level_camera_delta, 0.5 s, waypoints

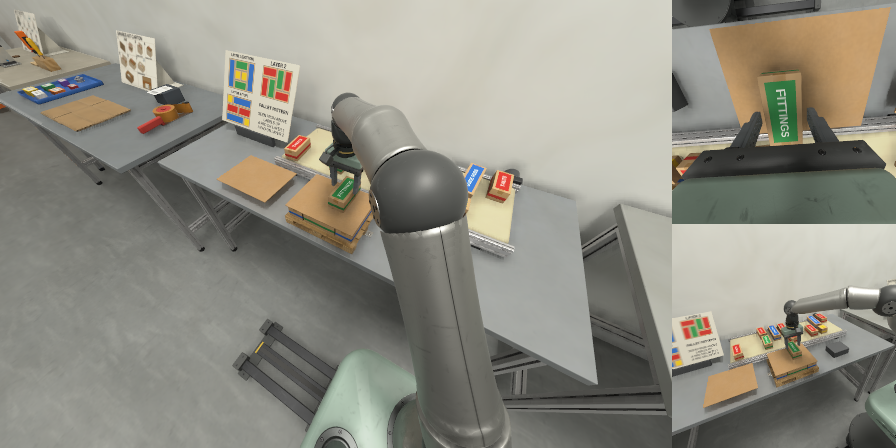R 28 461 530, 0 100 1, -86 0 51, 65. Base. Camera 550, 0 77 63, 100 0 0

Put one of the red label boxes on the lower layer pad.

R501480501500500500500
